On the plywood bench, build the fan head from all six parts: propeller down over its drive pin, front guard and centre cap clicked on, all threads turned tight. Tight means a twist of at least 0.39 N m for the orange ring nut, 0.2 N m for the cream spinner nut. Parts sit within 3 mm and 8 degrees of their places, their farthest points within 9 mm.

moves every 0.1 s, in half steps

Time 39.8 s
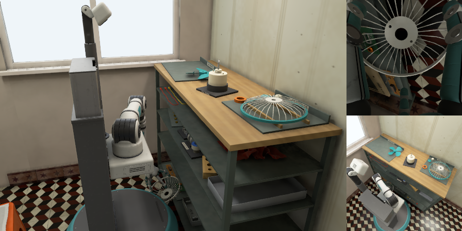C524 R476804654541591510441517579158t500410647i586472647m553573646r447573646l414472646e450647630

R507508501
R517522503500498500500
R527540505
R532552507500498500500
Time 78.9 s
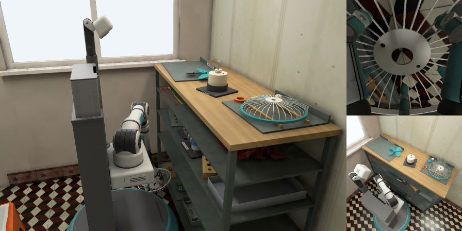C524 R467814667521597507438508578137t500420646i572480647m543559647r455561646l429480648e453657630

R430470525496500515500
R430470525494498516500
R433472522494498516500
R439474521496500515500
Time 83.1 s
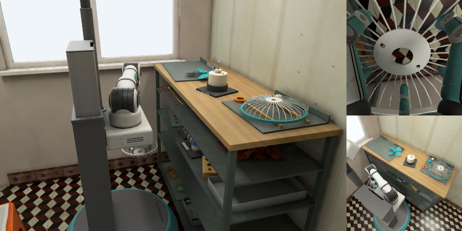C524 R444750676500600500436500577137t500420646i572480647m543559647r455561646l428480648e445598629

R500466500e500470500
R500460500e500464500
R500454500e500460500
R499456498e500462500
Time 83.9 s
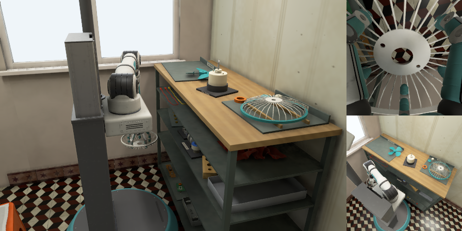C524 R444735676500600500436500577137t500420646i572480647m543559647r455561646l428480648e445582629

R499454498e500460500
R500456500e500462500
R502456499e500462500
R501460497e500464500
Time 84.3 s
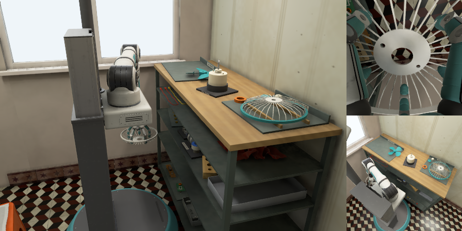C524 R444726676500600500436500577137t500420646i572480647m543559647r455561646l428480648e445573629

R499458498e500462500
R499454498e500460500
R500456500e500462500
R500456500e500462500
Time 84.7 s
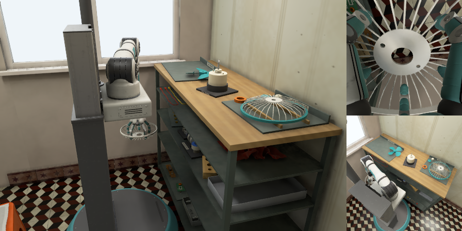C524 R444717676500600500436500577137t500420646i572480647m543559647r455561646l428480648e445564629

R500454500e500460500
R499454498e500460500
R501460497e500464500
R499466498e501470502
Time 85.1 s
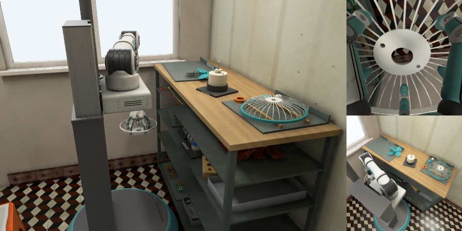C524 R444709676500600500436500577137t500420646i572480647m543559647r455561646l428480648e445556629

R500472500e501478502
R500478500
R501484497e500490500
hold
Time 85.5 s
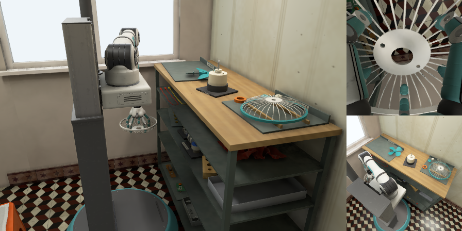C524 R444706676500600500436500577137t500420646i572480647m543559647r455561646l428480648e445552630

hold
hold
hold
hold
R499486498e500492500
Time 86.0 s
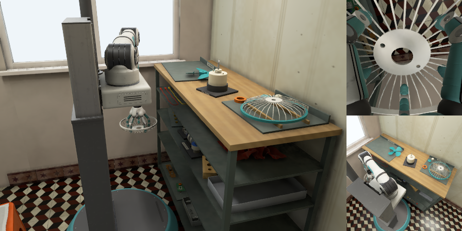C524 R444705676500600500436500577137t500420646i572480647m543559647r455561646l428480648e445552630

R499472498e500478500
R500456500e500462500
R500444500e500452500
R500442500e500450500
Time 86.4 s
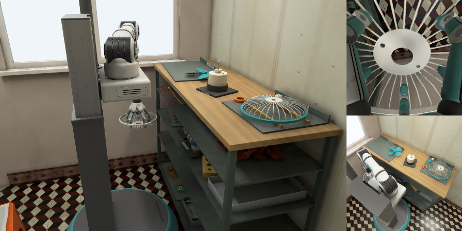C524 R444696676500600500436500577137t500420646i572480647m543559647r455561646l428480648e445543630

R499448498e500454500
R501452497e500456500
R501452497e500458500
R499456498e500462500
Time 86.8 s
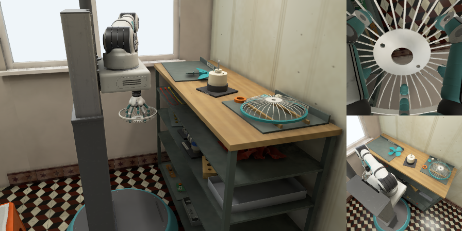C524 R444687676500600500436500577137t500420646i572480647m543559647r455561646l428480648e445533629

R499464498e498470501
R499478498e501484502
hold
hold
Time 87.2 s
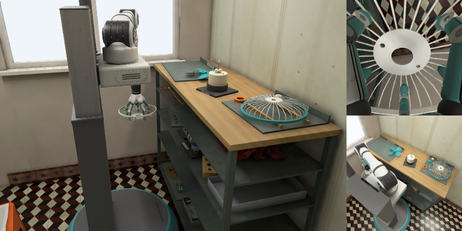C524 R443683676500600500436500577137t500420646i572480647m543559647r455561646l428480648e445529630

hold
hold
R502486499
R502474499
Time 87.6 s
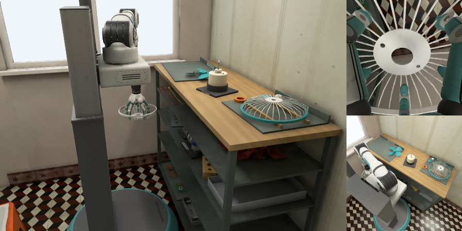C524 R444682676500600500436500577137t500420646i572480647m543559647r455561646l428480648e445528630

R499458498
R499446498
R499430498
R501416497
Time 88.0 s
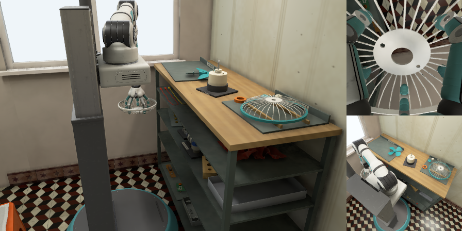C524 R444669676500600500436500577137t500420646i572480647m543559647r455561646l428480648e445518628

R503404497
R504396494
R506392493
R506392493
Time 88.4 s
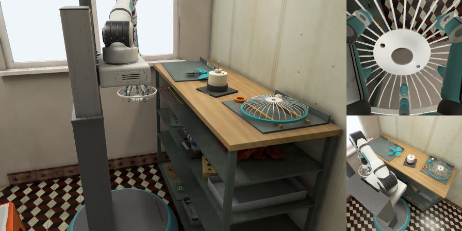C524 R445648675500600500436500577137t500420646i572480647m543559647r455561646l428480648e445500622

R509394491500504500500
R513394490
R516394486500506500500
R517394485500506500500
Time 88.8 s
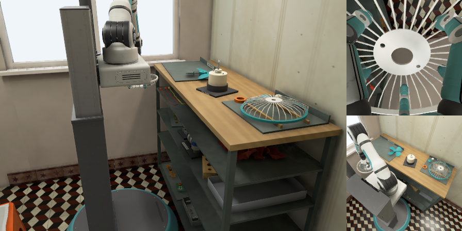C524 R447625673500600501439499579137t500420646i572480647m543559647r455561646l428480648e447483611

R521396484500506500500
R524396480500506500500
R529398478500508500500
R533400476500508500500
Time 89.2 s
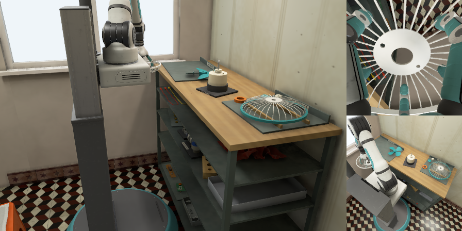C524 R453604669500600502444499583137t500420646i572480647m543559647r455561646l428480648e449470597

R538404472500508500500
R542408467500508500500
R548412465500510500500
R552416461500510500500
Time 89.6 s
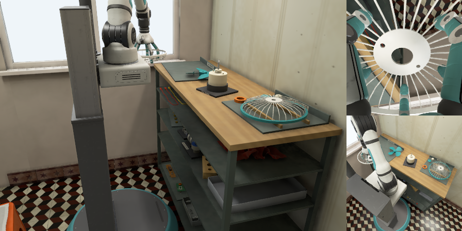C524 R463584662500600502449498586137t500420646i572480647m543559647r455561646l428480648e452460582

R558420458500508500500
R562426454500508500500
R568434451500510500500
R573442449500510500500
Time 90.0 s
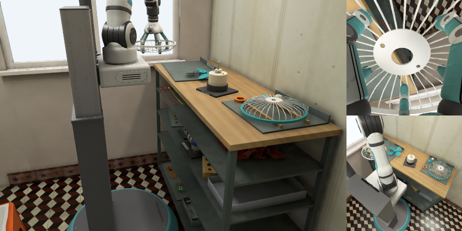C524 R477570652499600503455497589137t500420646i572480647m543559647r455561646l428480648e453454568

R576450445499508498500
R578456444499508498500
R581464441500510500500
R582470440500510500500
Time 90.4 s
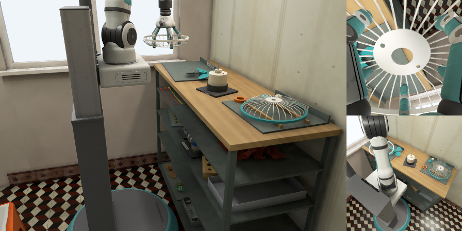C524 R494562639499600503461497592137t500420646i572480647m543559647r455561646l428480648e454451557

R582478440500508500500
R584484439499508498500
R584486439501508497500
R584486439502508499500
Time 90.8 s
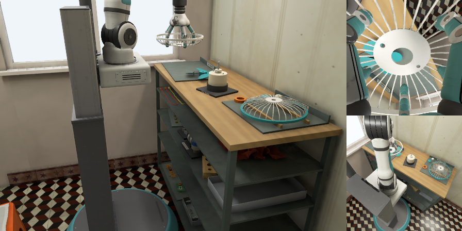C524 R512558627499600504467496594137t500420646i572480647m543559647r455561646l428480648e455451553

R584490439500506500500
R586494438499506498500
R586496438499506498500
R584498439499506498500
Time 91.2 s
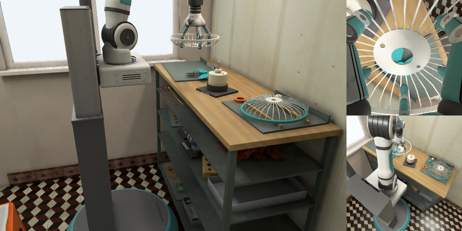C524 R531558614499600505471495596137t500420646i572480647m543559647r455561646l428480648e459451552

R584504439
R582512440
R581522441
R575532443
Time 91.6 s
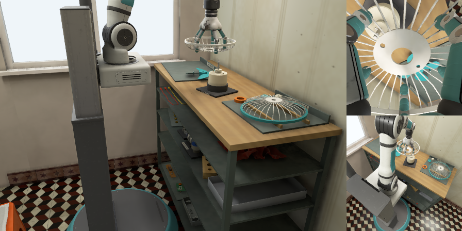C524 R549562601499600505472495596137t500420646i572480647m543559647r455561646l428480648e468453554

R562544454
R546552466
R526554479
R510548489
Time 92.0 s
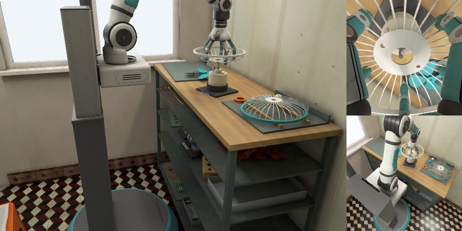C524 R558574595500600504472496596137t500420646i572480647m543559647r455561646l428480648e479457556

R502536495
R498524496
hold
R499500498
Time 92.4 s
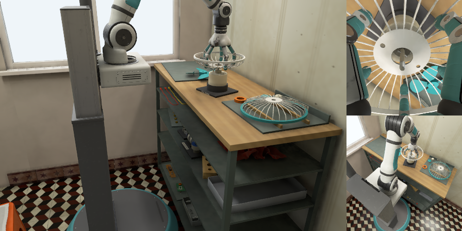C524 R558579595500600504472496596137t500420646i572480647m543559647r455561646l428480648e482458557

R499496498
hold
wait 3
R497494497
hold
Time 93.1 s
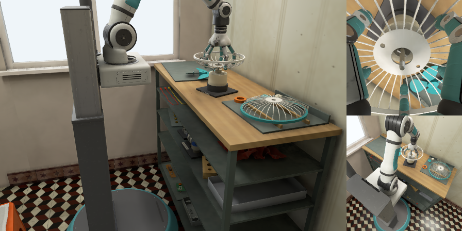C524 R558579595500600504472496596137t500420646i572480647m543559647r455561646l428480648e481458557

R498496496
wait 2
R499498498
R499502498
R499506498
